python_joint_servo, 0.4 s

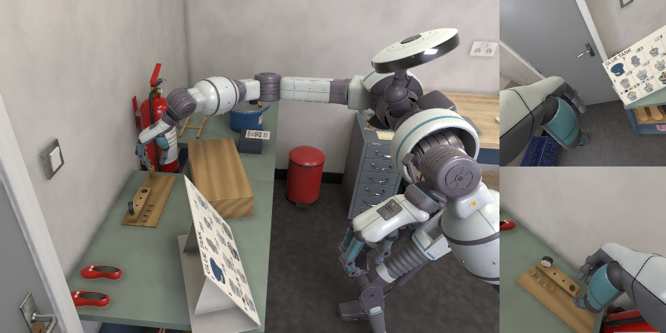R joints 112 29 -76 74 56 -71 46, 964 -112 184, -1 1 -100, 100 1 -1, 32, tips 21 32 153, 34 84 155, 9 84 155. L joints 6 68 73 127 79 -108 25, 417 593 383, 0 0 -100, -97 -26 0, 40, tips 21 -27 153, 30 -88 155, 6 -88 154. Torso joints 401. Base. Camera 721 1152 1006, -8 -83 -56, -100 7 3
right.servo_j([1.955, 0.509, -1.322, 1.299, 0.972, -1.246, 0.796])
right.gripper.move(0.032)
right.move_thumb(0.021, 0.032, 0.153)
right.move_index(0.034, 0.084, 0.155)
right.move_middle(0.009, 0.084, 0.155)
left.servo_j([0.112, 1.188, 1.271, 2.213, 1.375, -1.883, 0.445])
left.gripper.move(0.040)
left.move_thumb(0.021, -0.027, 0.153)
left.move_index(0.030, -0.088, 0.155)
left.move_middle(0.006, -0.088, 0.154)
torso.move(0.401)
base.move(0.000, 0.000, 0.000)

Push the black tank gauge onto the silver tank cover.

right.servo_j([1.961, 0.287, -1.349, 0.994, 0.980, -1.132, 0.680])
right.gripper.move(0.031)
right.move_thumb(0.022, 0.032, 0.154)
right.move_middle(0.009, 0.083, 0.154)
left.servo_j([0.112, 1.186, 1.271, 2.213, 1.376, -1.882, 0.444])
left.gripper.move(0.041)
